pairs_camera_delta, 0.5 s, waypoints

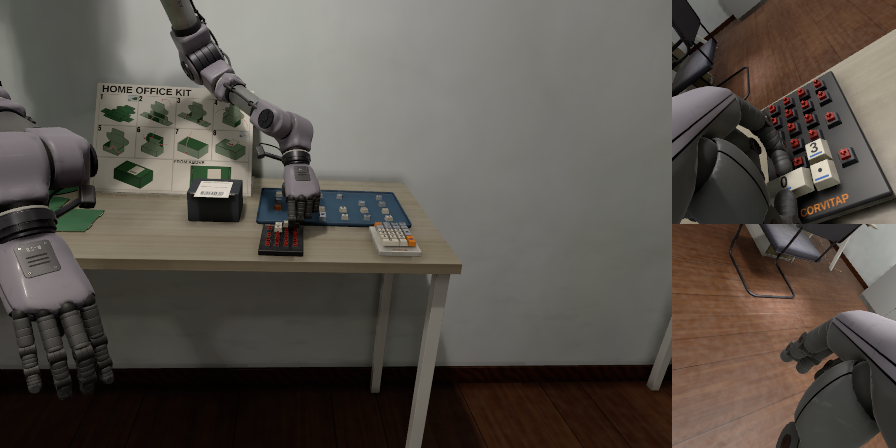R -297 146 568, -6 92 38, 70 31 -64, 96, tips 15 -12 123, 26 105 124, 5 106 125, -16 106 122, -40 102 103. L -98 4 1133, -7 93 37, -26 -37 89, 4, tips 15 -32 108, 22 -57 110, 5 -43 70, -11 -40 63, -27 -38 57. Base. Camera 460, 6 -92 -38

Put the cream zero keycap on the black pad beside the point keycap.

L: position x=+0 y=+1 z=+1 grip=+3 thumb thumb_x=+0 thumb_y=+2 thumb_z=+0 index index_x=+0 index_y=-1 index_z=+0 middle middle_x=+0 middle_y=+0 middle_z=+0 ring ring_x=+0 ring_y=+0 ring_z=+0 little little_x=+0 little_y=+0 little_z=+0 | base forward=+0 left=+0 turn_left=+0.0
